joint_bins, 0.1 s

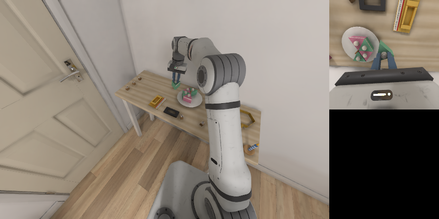R joints -37 40 66 0 74 31, 581 396 954, 1 1 -100, -11 99 1, 18. Torso joints 383. Base. Camera -9 184 1408, 56 28 -78, 45 -89 0

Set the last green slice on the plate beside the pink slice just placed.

134 121 139 128 124 132 37 128 128 128 128
